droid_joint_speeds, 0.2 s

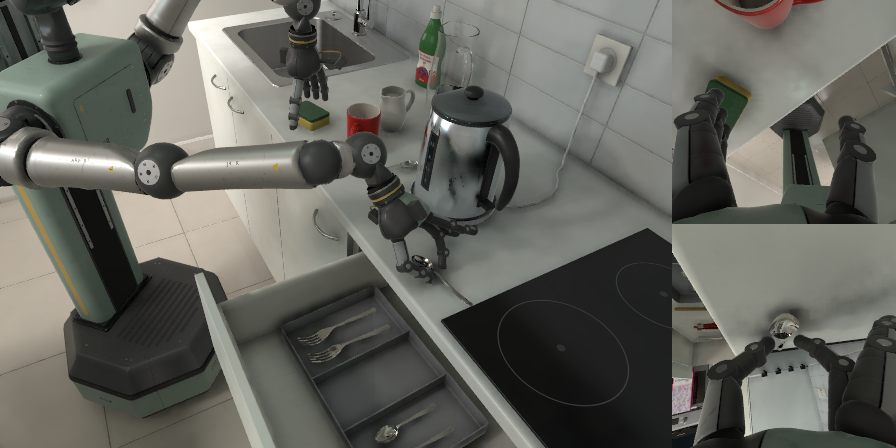R joints 89 0 -31 21 -30 -66 -16, 906 -178 920, 63 -19 -75, 44 89 14, 21, tips 0 -20 145, 23 99 132, 0 19 146, -23 99 132. L joints 147 16 -133 87 -74 55 -122, 542 159 1000, 0 0 -100, 0 -100 0, 126, tips 0 76 145, 23 -74 147, 0 -74 147, -23 -74 147. Torso joints 510. Camera 922 -796 1540, -23 72 -66, 95 31 1

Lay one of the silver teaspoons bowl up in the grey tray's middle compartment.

[-0.03, 0.03, 0.00, 0.10, -0.08, -0.04, 0.08, 0.82, 0.000, -0.006, 0.005, 0.000, 0.000, 0.000, 0.000, 0.000, 0.000, 0.000, 0.000, 0.000, 0.00, 0.00, 0.00, 0.00, 0.00, 0.00, 0.00, 0.00, 0.000, 0.000, 0.000, 0.000, 0.000, 0.000, 0.000, 0.000, 0.000, 0.000, 0.000, 0.000, 0.000]
